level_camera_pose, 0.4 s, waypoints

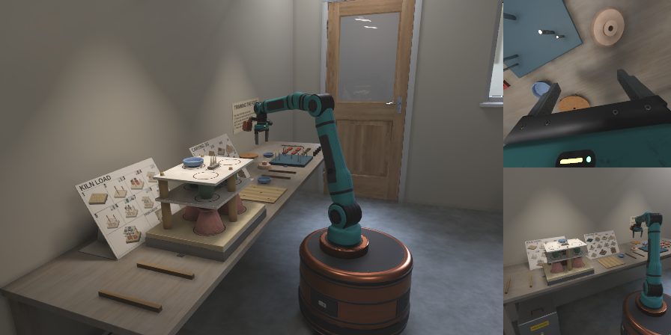R 55 490 2375, -1 100 -1, -59 -1 -81, 106. Base. Camera 648, -1 27 96, 100 3 0
R514622844499600499441499419106 B500500500

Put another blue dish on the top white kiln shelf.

R524638886500600500441500419106
